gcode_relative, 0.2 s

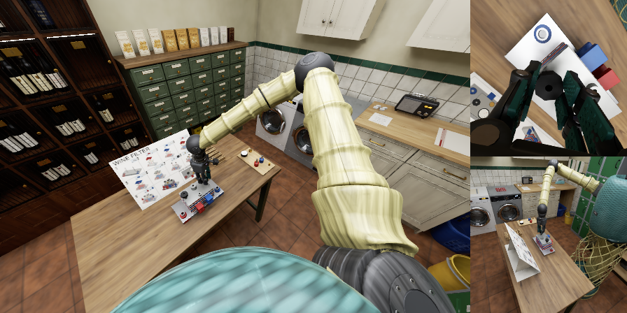R 653 -76 154, 0 0 -100, -79 62 0, 31. Base. Camera 126 -32 811, 66 -27 -70, -38 -92 0

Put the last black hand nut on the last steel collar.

G91 G1 X0.3 Y-0.2 Z-2.2 A0.0 B0.0 C0.0 S21.1
